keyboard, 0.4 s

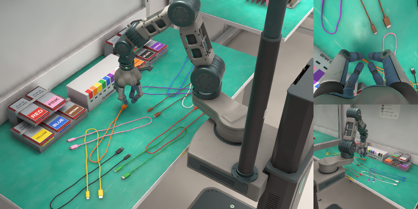R -120 1131 1387, 0 100 0, -46 0 -89, 24, tips 0 -21 157, 22 0 158, 0 21 157, -22 0 158. Base. Camera 1201, 0 64 77, 100 0 0

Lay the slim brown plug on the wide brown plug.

> d30 f2 w8 e39
